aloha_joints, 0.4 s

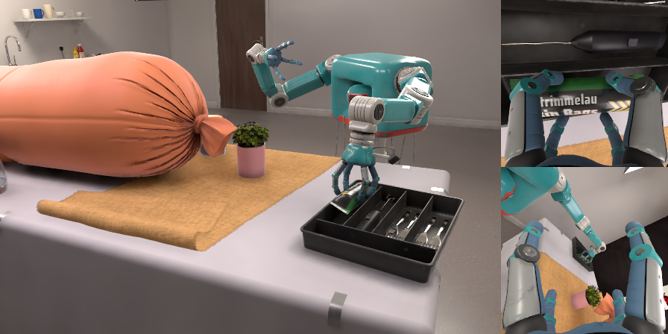R joints 54 32 -6 104 124 -77 42, 390 -84 323, -28 96 -7, 92 29 25, 126, tips 0 -73 123, 72 0 123, 0 72 123, -72 0 123. L joints 63 66 -32 34 -115 88 58, 541 672 66, 18 9 -98, 14 98 12, 73, tips 0 45 123, 44 0 123, 0 -42 123, -41 0 123. Torso joints 426. Camera 1124 1551 516, -30 -89 -34, -94 33 -3
[1.098, 1.147, -0.555, 0.593, -2.004, 1.540, 1.013, 0.58, 0.000, 0.045, 0.123, 0.044, 0.000, 0.123, 0.000, -0.042, 0.123, -0.041, 0.000, 0.123, 0.937, 0.564, -0.107, 1.816, 2.160, -1.341, 0.741, 1.00, 0.000, -0.073, 0.123, 0.072, 0.000, 0.123, 0.000, 0.072, 0.123, -0.072, 0.000, 0.123, 0.426]

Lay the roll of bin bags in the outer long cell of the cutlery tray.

[1.048, 1.208, -0.528, 0.744, -1.970, 1.589, 1.089, 0.83, 0.000, 0.059, 0.123, 0.060, 0.000, 0.123, 0.000, -0.060, 0.123, -0.059, 0.000, 0.123, 0.937, 0.564, -0.106, 1.816, 2.161, -1.341, 0.741, 1.00, 0.000, -0.073, 0.123, 0.072, 0.000, 0.123, 0.000, 0.072, 0.123, -0.072, 0.000, 0.123, 0.426]
